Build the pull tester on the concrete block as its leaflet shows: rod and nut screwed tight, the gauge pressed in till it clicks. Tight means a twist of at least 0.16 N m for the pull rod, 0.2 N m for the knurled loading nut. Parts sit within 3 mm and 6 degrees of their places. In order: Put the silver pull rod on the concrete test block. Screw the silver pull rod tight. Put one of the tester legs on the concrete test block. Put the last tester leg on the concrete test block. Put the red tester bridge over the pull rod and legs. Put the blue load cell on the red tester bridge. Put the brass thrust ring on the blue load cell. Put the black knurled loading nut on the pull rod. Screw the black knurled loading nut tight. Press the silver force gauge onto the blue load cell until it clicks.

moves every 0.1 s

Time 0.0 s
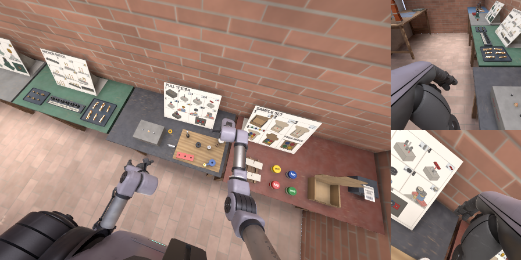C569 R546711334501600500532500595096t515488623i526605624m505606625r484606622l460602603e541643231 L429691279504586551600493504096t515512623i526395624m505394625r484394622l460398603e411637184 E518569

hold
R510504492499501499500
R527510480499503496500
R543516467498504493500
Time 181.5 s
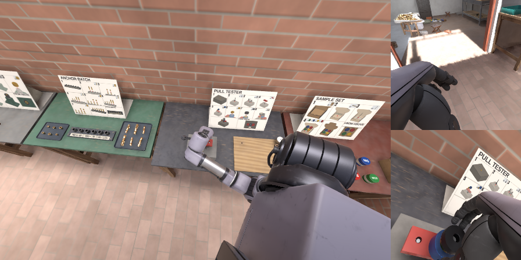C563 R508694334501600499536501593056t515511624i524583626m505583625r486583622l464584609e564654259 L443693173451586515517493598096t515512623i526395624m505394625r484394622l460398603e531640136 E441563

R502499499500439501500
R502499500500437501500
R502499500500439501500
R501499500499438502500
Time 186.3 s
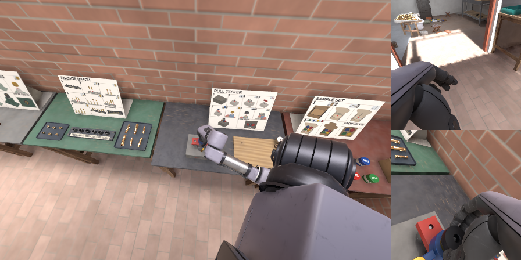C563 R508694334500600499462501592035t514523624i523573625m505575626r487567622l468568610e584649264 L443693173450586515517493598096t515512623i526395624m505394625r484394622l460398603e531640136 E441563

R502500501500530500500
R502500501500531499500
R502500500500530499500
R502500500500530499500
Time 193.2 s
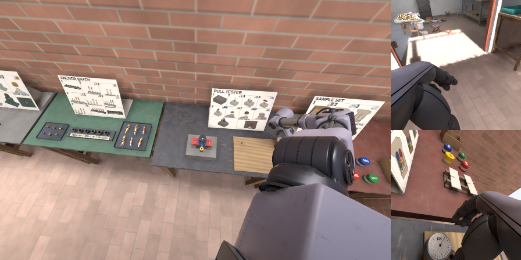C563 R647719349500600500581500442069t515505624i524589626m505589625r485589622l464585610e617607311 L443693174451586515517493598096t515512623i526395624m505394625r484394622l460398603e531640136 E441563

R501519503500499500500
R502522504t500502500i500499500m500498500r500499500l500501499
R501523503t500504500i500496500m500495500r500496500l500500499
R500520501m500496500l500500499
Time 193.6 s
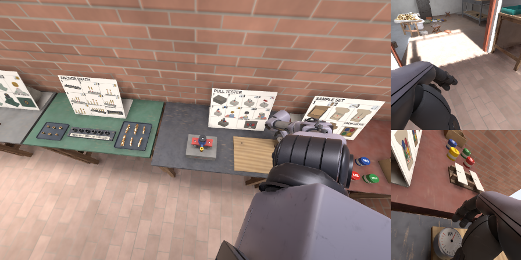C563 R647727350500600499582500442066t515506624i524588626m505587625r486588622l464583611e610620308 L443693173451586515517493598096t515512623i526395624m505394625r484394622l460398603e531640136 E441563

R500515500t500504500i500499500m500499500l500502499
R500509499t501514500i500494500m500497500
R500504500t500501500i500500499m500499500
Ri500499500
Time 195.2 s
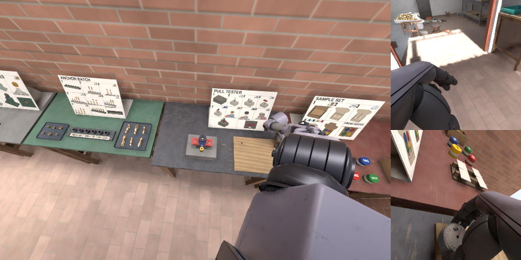C563 R647731350500600500582499442041t514521624i523577625m505578626r487572622l466573609e603626308 L443693173451586515517493598096t515512623i526395624m505394625r484394622l460398603e531640136 E441563

R500497500t505541484i498474493m500484495r500498500l501497500
R500494500t506539485m500482495
R501487501
R501482500
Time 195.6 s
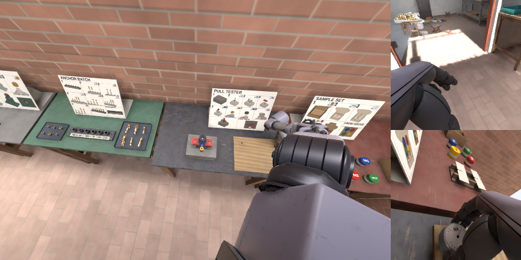C563 R647728350501600500582499442041t514521624i523577625m505578626r487570622l467570609e607623308 L443693173451586515517493598096t515512623i526395624m505394625r484394622l460398603e531640136 E441563

R501476500
R500474500
R500478500500500501500
R499485500
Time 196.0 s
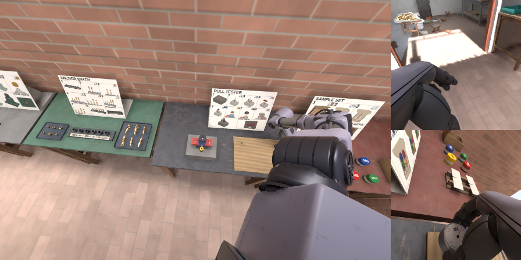C563 R647719350501600500582500442041t514521624i523577625m505578626r487570622l467570609e617609311 L443693174451586515517493598096t515512623i526395624m505394625r484394622l460398603e531640136 E441563

hold
R499498500
hold
hold
R494500503499497502500
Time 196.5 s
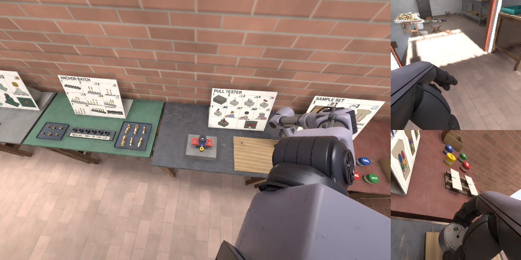C563 R647718349500600500582500442041t514521624i523577625m505578626r487570622l467570609e618606312 L443693173451586515517493598096t515512623i526395624m505394625r484394622l460398603e531640136 E441563

R484501506497492505500
R467501512494483509500
R451501516491476513500
R442500516490471515500t507539484
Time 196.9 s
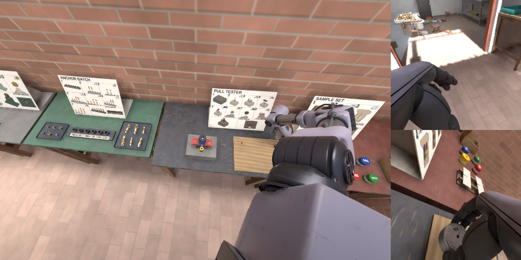C563 R634718353489599491592506461041t514521624i523577625m505578626r487570622l467570609e616605315 L443693173451586515517493598096t515512623i526395624m505394625r484394622l460398603e531640136 E441563

R439498514490469516500
R438496511489467516500
R438493510489466516500
R440491506490465516500
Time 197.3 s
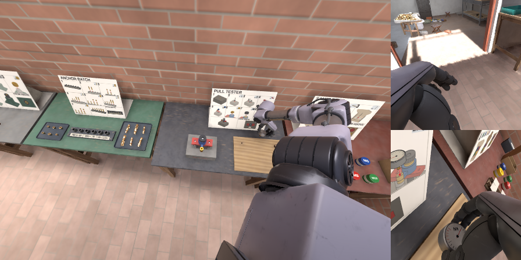C563 R611717357479593471598522498041t516521624i523577625m505578626r487570622l467570609e613603319 L443693173451586515517493598096t515512623i526395624m505394625r484394622l460398603e531640136 E441563

R440489503490464516500
R443488498491465515500
R444486495491464515500
R448486490491464515500
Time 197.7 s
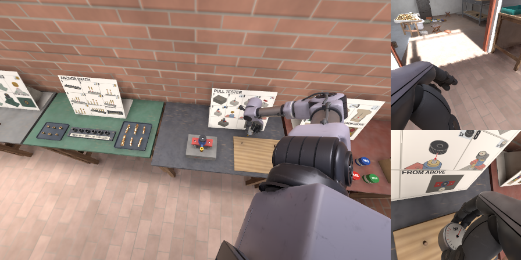C563 R585711355482581445577547544041t516521624i523577625m505578626r487570622l467570609e611601324 L443693173451586515517493598096t515512623i526395624m505394625r484394622l460398603e531640136 E441563

R450487485490463516500
R453488480491464516500
R456487479491465515500
R459486479492465515500
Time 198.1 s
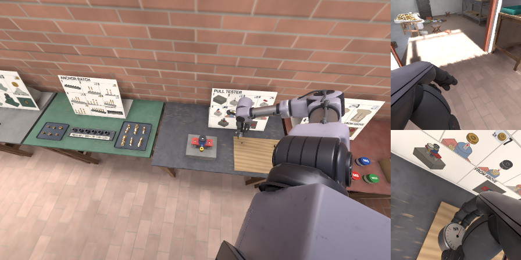C563 R566705347500571429534566566041t516521624i523577625m505578626r487570622l467570609e609601325 L443693173451586515517493598096t515512623i526395624m505394625r484394622l460398603e531640136 E441563

R461485480493464516500
R464484480494464516500
R466482481495464515500t504539485m500483495
R468482482496464516500
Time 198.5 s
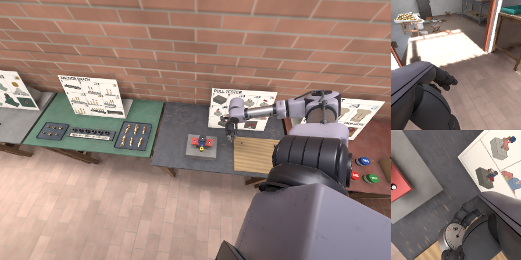C563 R551698339523567429483574565041t516521624i523577625m505578626r487570622l467570609e608602326 L443693173451586515517493598096t515512623i526395624m505394625r484394622l460398603e531640136 E441563

R470482483497464516500
R473482484497464516500
R473482485498463516500
R475483488499464516500
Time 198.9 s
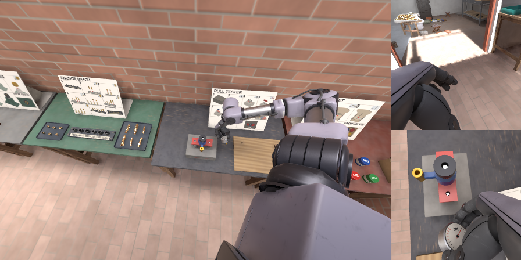C563 R540691332541572444438567541041t515521624i523577625m505578626r487570622l467570609e606602328 L443693173451586515517493598096t515512623i526395624m505394625r484394622l460398603e531640136 E441563

R477484489500464516500
R477484490501463517500
R479485492502464516500
R479485494502464517500
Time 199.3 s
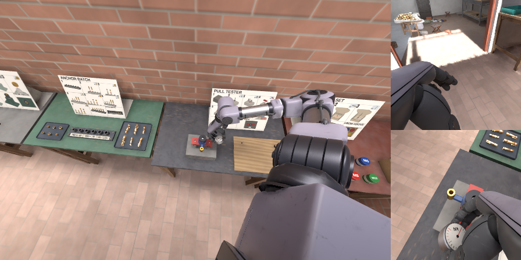C563 R531684329546583468413549501041t515521624i523577625m505578626r487570622l467570609e604604328 L443693173451586515517493598096t515512623i526395624m505394625r484394622l460398603e531640136 E441563

R479487494502465518500
R478490492502467519500
R476494488502467521500
R473497485502469523500
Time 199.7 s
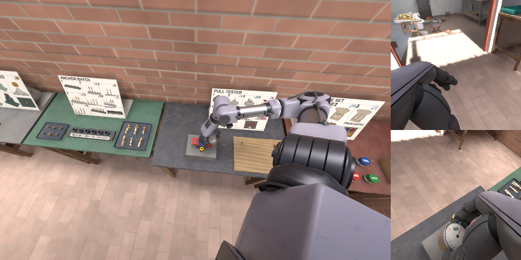C563 R521681326532594491413525459041t515521624i523577625m505578626r487570622l467570609e603607328 L443693173451586515517493598096t515512623i526395624m505394625r484394622l460398603e531640136 E441563

R472499485502471524500
R475502487501477521500
R481504491501483516500
R488505494501490510500
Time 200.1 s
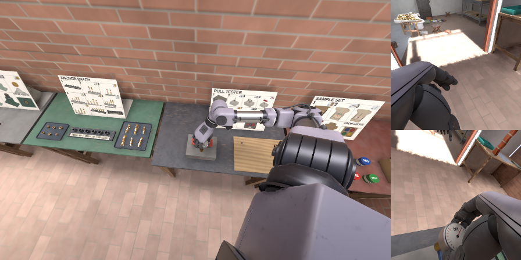C563 R510681321504600499427503431041t515521624i523577625m505578626r487570622l467570609e601617321 L443693173451586515517493598096t515512623i526395624m505394625r484394622l460398603e531640136 E441563

R494504497500496505500
R499502499500499502500
hold
hold
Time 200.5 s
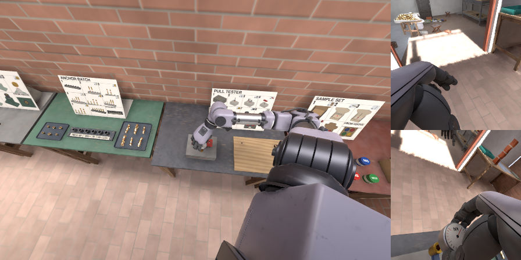C563 R509682321500600499430499428041t515521624i523577625m505578626r487570622l467570609e600620319 L443693173451586515517493598096t515512623i526395624m505394625r484394622l460398603e531640136 E441563

hold
R499505500500499500500
R499511500499497500500
R498513499
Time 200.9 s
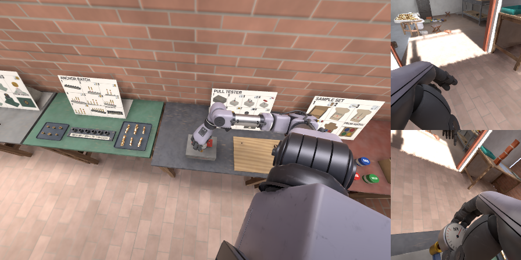C563 R508685320500600499432499427041t515521624i523577625m505578626r487570622l467570609e599623317 L443693173451586515517493598096t515512623i526395624m505394625r484394622l460398603e531640136 E441563

R499512499
R500510500
R500508500
R500506500
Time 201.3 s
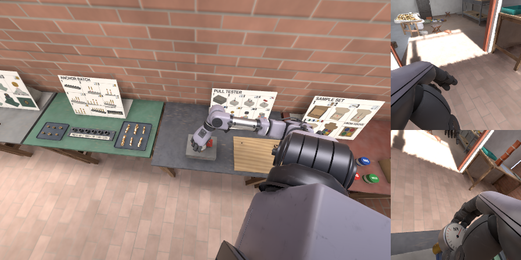C563 R508689320500600499432499427041t515521624i523577625m505578626r487570622l467570609e597628313 L443693173451586515517493598096t515512623i526395624m505394625r484394622l460398603e531640136 E441563

R500506500
R501507500
R501507500
R500506500
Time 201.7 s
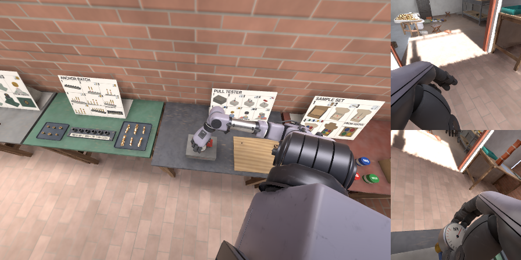C563 R508692320500600498432499427041t515521624i523577625m505578626r487570622l467570609e596630310 L443693173451586515517493598096t515512623i526395624m505394625r484394622l460398603e531640136 E441563

R500505500
R500503500
hold
hold
R500502500
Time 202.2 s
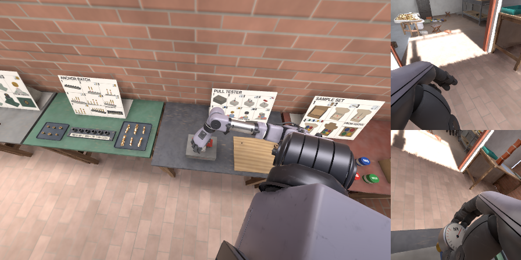C563 R508693320500600499432499427041t515521624i523577625m505578626r487570622l467570609e596631309 L443693173451586515517493598096t515512623i526395624m505394625r484394622l460398603e531640136 E441563

R500504500
R500505500
R500507500
R500508500
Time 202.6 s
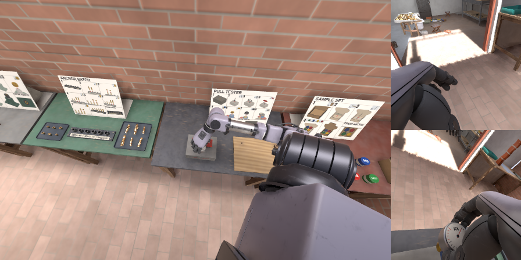C563 R508694320499600498432498427041t515521624i523577625m505577625r487570622l467570609e595632309 L443693174451586515517493598096t515512623i526395624m505394625r484394622l460398603e531640136 E441563

R501509500t504540484i498475494m500485496
R501510500
R501512500
hold
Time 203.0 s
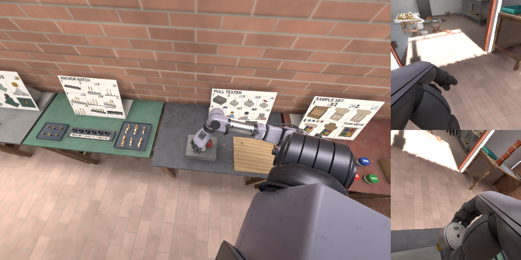C563 R508694320499600498432498426041t515521624i523577625m505577625r487570622l467570609e595633308 L443693174451586515517493598096t515512623i526395624m505394625r484394622l460398603e531640136 E441563

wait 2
R501508500
R501504500
R500502500
R500499500
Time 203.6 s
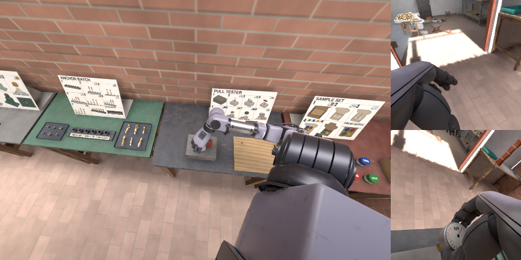C563 R508694320499600498432498427041t515521624i523577625m505578625r487570622l467570609e595632309 L443693174451586515517493598096t515512623i526395624m505394625r484394622l460398603e531640136 E441563

R500497500
R500496500
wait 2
R500498500
R500500500t504531490i498481496m500488497
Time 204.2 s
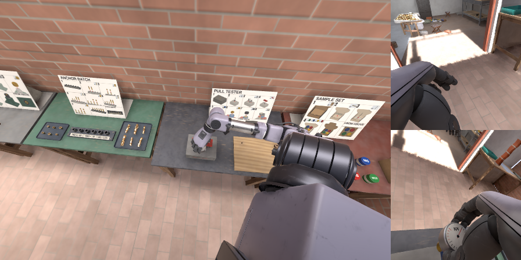C563 R508694320499600498432498427041t514521624i523577626m505578625r487570622l467570609e596632309 L443692173451586515517493598096t515512623i526395624m505394625r484394622l460398603e531639136 E441563

R500501500t501511498i499493499m500496499
Rt500499500i500501500m500501500
Rr500501500l500501500
Ri500501500m500501500r500502500l500502500
Rt500500499i500501500m500501500
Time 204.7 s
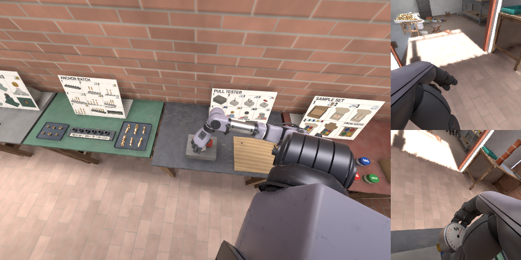C563 R508694320500600499432499427046t514518624i523579626m505580625r487571622l467572609e595632309 L443693173451586515517493598096t515512623i526395624m505394625r484394622l460398603e531640136 E441563

Rt500498500i500503500m500503500r500504500l499504500
R500500500t500493500i501506500m500507500r499508500l498508500
Rt501491501i501506500m500507500r499511500l498510500
Rt501494501i500503500m500503500
R500499500l499504500
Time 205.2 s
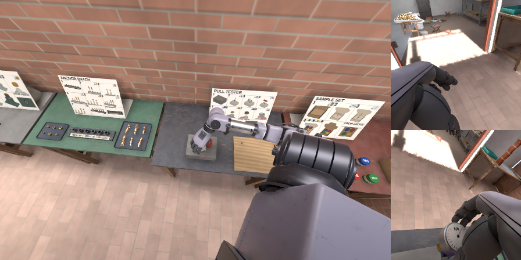C563 R508694320500600499432499427059t515511624i524585626m505586625r486581622l465581609e595632309 L443693173451586515517493598096t515512623i526395624m505394625r484394622l460398603e531640136 E441563

R500493500t500498500i500502500m500501500r500504500l499503500
R500486500500499500500i500501500m500501500
R501479500501495499500i500500499m500500499l500502500
R502475500501489499500i500499500m500498500
